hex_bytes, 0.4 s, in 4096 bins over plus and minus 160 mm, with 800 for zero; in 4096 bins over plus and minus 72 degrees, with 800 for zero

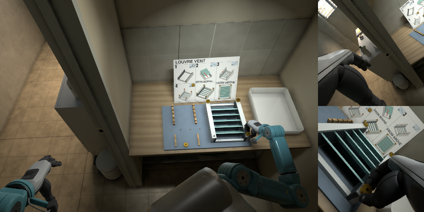R 472 1120 577, 0 100 0, -22 0 98, 21, tips 15 27 125, 21 64 126, 4 61 126. L -333 638 177, 1 100 0, 18 0 -98, 96, tips 15 12 123, 21 -106 124, 4 -106 125. Base. Camera 1216, -3 82 57, 100 4 0

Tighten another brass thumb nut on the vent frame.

8058018038008008B1FCA82D9787467F970A79280C7797C4800800800800800800000800800800800800800800800800800800800
